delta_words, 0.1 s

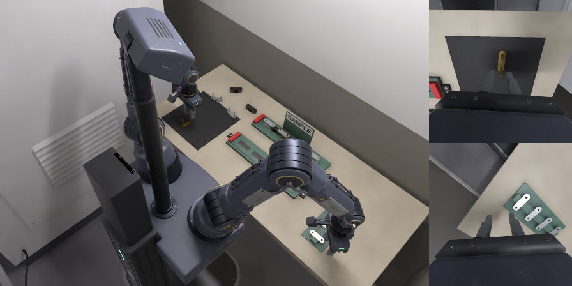R 380 1148 499, 0 100 0, 2 0 100, 38. L -88 1170 1084, 0 100 0, -63 0 78, 26. Base. Camera 1225, 1 78 62, 100 -1 0

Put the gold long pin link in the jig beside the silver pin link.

R right 1 away 1 tipaway 0 L right 1 down 32 away 2 tipaway 0 B500500500
